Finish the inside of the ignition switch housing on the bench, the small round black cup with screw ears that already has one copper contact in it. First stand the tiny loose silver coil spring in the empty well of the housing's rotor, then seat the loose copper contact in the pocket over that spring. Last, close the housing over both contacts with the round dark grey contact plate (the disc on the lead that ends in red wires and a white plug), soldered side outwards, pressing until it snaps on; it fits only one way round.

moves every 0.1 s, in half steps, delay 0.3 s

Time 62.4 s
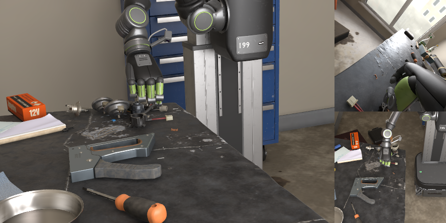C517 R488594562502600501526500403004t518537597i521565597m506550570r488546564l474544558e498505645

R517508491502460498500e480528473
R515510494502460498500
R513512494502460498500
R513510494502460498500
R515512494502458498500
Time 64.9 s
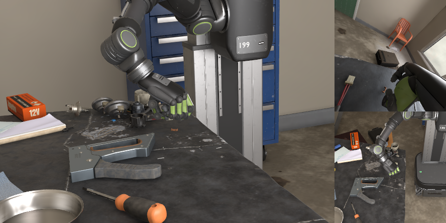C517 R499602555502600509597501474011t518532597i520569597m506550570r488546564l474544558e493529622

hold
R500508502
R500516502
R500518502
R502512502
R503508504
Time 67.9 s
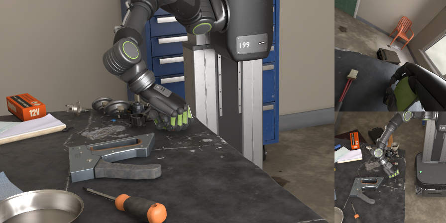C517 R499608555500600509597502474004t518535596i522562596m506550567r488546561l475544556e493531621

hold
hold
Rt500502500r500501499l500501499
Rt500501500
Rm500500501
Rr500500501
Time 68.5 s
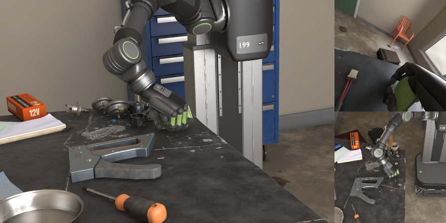C517 R499608555500600509597502474004t519535596i522562596m506550564r488546559l474544554e493531621

Rl500500501
hold
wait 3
R502496502
R502494502
R502490502
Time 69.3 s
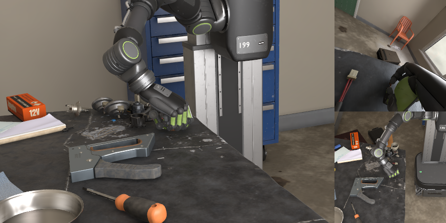C517 R499608555500600509597502474004t518535597i522562596m506550565r488547559l474545554e493531621

R500486502
R500482502t500503499
R500482502
R502488502
hold
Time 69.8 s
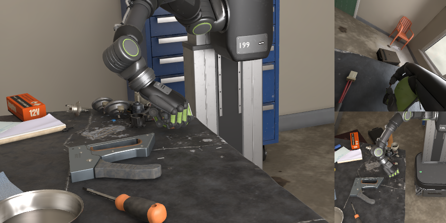C517 R499607555500600509597502474004t518535597i522561596m507550565r488547559l474545554e493530621

hold
hold
Re488506504
Re473510510
Re462516516
Re462518516
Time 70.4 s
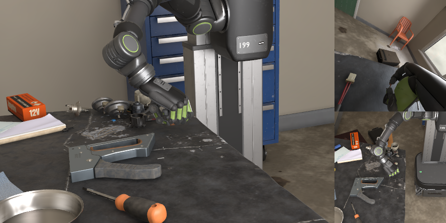C517 R499605555500600509597502474004t518535597i522561596m507550565r488547559l474545554e493529622

Re464522516
Re466524513
Re468528513
Re470530513
Re473530512
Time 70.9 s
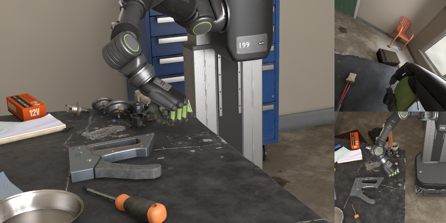C517 R499605555500600509597502474004t518535597i522561596m507550565r488547559l474545554e485533625

Re477530509
Re479532509
Re481532507
R500498502500502500500e483528509
R500496502498508500500e483516511
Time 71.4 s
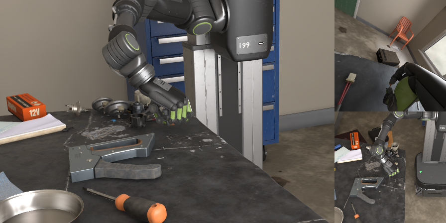C517 R499605555500600509597502474004t518535597i522561596m507550565r488547559l474545554e478540628

R503494504498516500500e481506519
R505490503498524500500
R503490506498532500500
R505490505496536501500e464528542
R505490503496538501500
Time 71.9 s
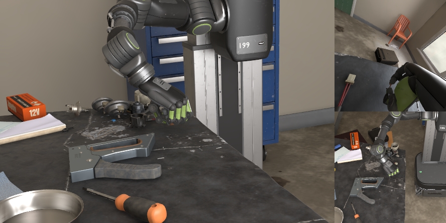C517 R499604555500600508595502469004t518535597i522561596m507550565r488547559l474545554e473545631

R505488503496540501500
R507488505496540501500
R507488505496540501500t501504498i500498500
R505490505496542501500r500500499l500500499e486558530
R503492506497542505500m500500499
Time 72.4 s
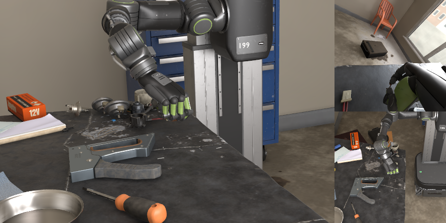C517 R500602556502600505581502441004t518535597i522561596m507550565r488547559l474545554e465552641

R503498508497542507500i501497499
R507498507497540507500r500500499
R507500509497540509500
R507500509499540508500
R508500511499540508500
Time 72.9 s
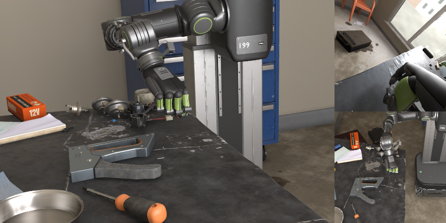C517 R501600557501600501556501417003t518536597i522561597m507550565r488547558l474545553e462565649

R507500509499540508500
R507500509497540509500
R507500509497540509500
R508502511499540508500
R510500511499542508500
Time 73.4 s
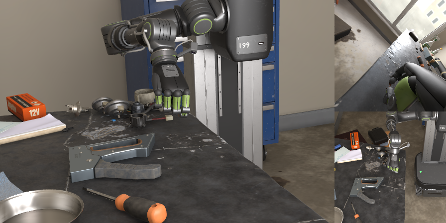C517 R502600559495600501527502404003t518536597i522561597m507550564r488547558l474545553e462567651

R509500509499540508500
R507500507500536512500
R507504505503532518500
R505504503506526525500
R504506501509522531500e542414443
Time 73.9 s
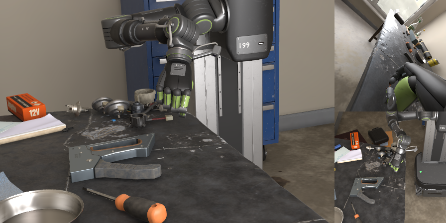C517 R504601561488599502488501401003t518536597i522561597m507550564r488547558l474545553e462561648

R504506501511518535500
R502504500514518536500
R504506501514512536500
R504504499514508536500
R506504499516504536500
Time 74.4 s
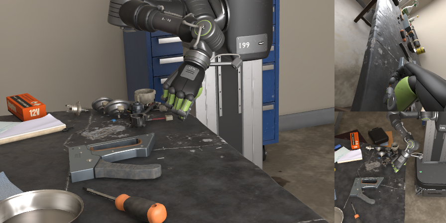C517 R504602562468594511466500406003t518536597i522561597m507550564r488547558l474545553e471544635

R506502499516502538500i500498499r500500501
R506502501516500538500m500500501l500500501e561496461
R504502501516500538500
R504502501514500538500t501503499
R504502499512502539500e572500469
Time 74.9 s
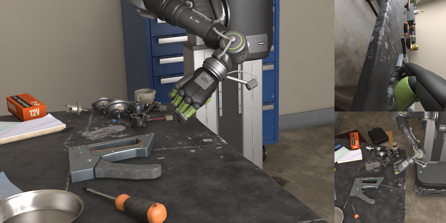C517 R504603562444579524460500408003t518536597i522561597m507550564r488547558l474545553e487534623

R504504501510504539500e583496473
R502502502508504539500e590500476
R502502502508502537500e582506482
R502502500507502531500e569512488
R502500500504502526500
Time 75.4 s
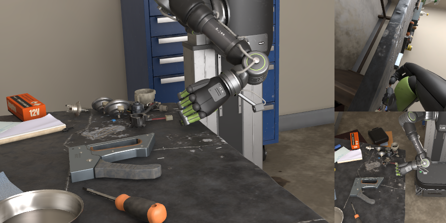C517 R504604562420550534459497409003t518536597i522561597m507550565r488547559l474545554e505534615

R502500502503502520500e542514494
R502500502502502514500
R502500502501500508500e526504498
R500498502501500504500
hold
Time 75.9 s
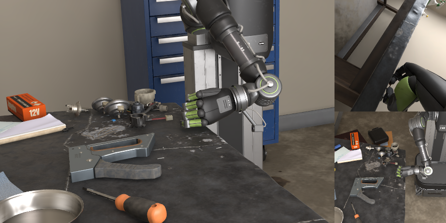C517 R504604562411526538458491410003t519536598i522561597m507550565r488547559l474545554e521537612

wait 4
R503498504
hold
hold
hold
R500502502
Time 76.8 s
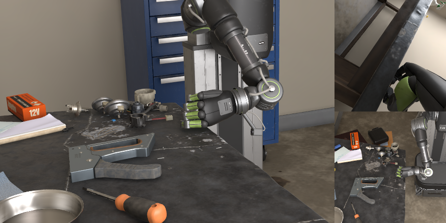C517 R504604562411523538459490410003t519536598i522561597m507550565r488547559l474545554e524537612

R500506502e510502500
R500506502t500502498e516500502
R500502500m500500501r500500501e516500502
R500502500l500500501
Rm500500501
Rt501502499m500500501r500500501
Rm500500501
